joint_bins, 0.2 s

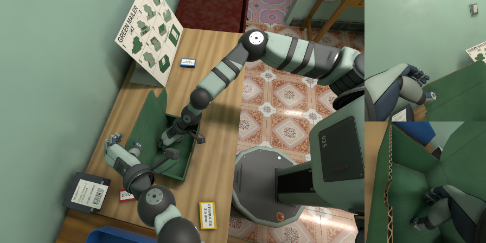R joints 95 17 71 80 40 10 -63, 589 -2 814, 1 1 -100, 81 58 1, 51, tips 13 6 104, 17 70 105, 3 69 105, -11 71 103. L joints 113 40 74 88 22 3 -35, 661 77 1081, 28 -62 -73, -91 7 -41, 32, tips 13 -17 105, 18 -62 105, 4 -61 105, -11 -62 102. Torso joints 658. Base. Camera 460 173 1510, 14 -38 -92, -98 -20 -7

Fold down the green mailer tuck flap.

128 128 128 128 128 128 128 151 128 128 128 128 128 128 128 128 128 128 128 128 124 128 126 128 122 127 124 79 128 126 128 128 131 128 128 131 128 128 132 128 128 128 128 128
